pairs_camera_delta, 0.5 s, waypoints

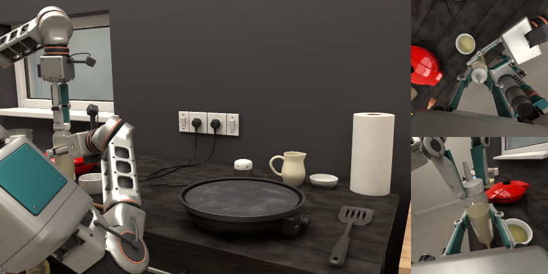R -408 43 1096, -73 17 66, 64 -13 75, 49. L -400 -41 1076, 2 99 16, 2 16 -99, 41. Camera 355, -1 -99 -16

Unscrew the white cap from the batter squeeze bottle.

R: position x=+1 y=-1 z=-1 rotation rx=+0.4 ry=+0.1 rz=+0.1 grip=-10 | L: position x=+0 y=+0 z=+1 rotation rx=+0.5 ry=-0.5 rz=-0.1 grip=+19
